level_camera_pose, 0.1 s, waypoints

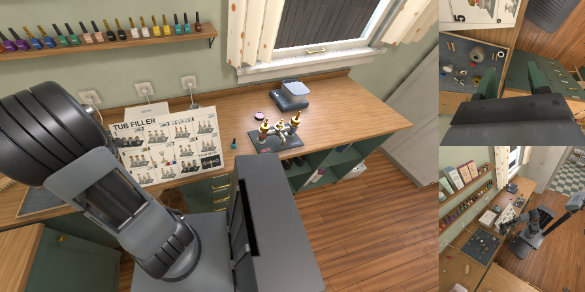R -419 545 316, 1 100 0, 67 -1 -74, 55. Base. Head -95 52. Camera 739, 0 79 62, 100 0 0
R395636329501600500567499426055 B500500500 E500500

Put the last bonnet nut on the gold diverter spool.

R380643332501600500586499449055 B501500499 E501500
